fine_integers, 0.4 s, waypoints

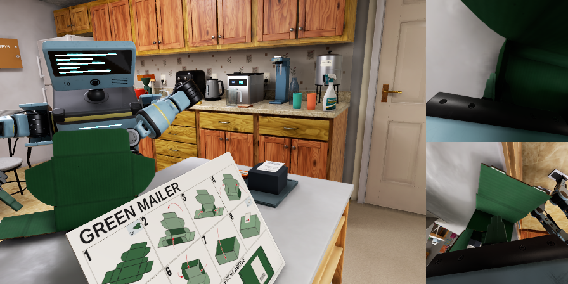R 555 -270 87, 5 58 -82, -82 -44 -36, 0. L 564 63 39, 36 -6 -93, -2 -100 6, 8. Base. Camera 1512 -38 469, -89 37 -25, 40 92 -3
55545,-26950,8725,-22522,12094,3165,0,56448,6325,3868,30269,-172,5726,826,0,0,0

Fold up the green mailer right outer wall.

56505,-28014,7251,-18257,15432,7157,30,57068,12672,3709,29304,113,5414,29,2,-6,0
